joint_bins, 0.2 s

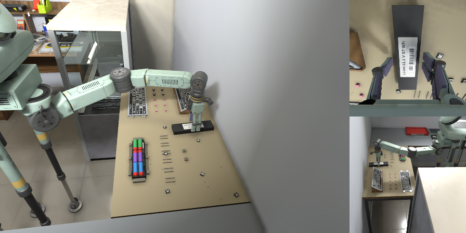R joints -34 99 88 55 83 97 -28, 885 69 839, 0 0 -100, 10 -99 0, 72. Torso joints 560. Base. Camera 648 -756 1554, 13 77 -62, 99 -12 6

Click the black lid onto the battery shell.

128 126 129 129 129 126 127 153 128 128 128 128
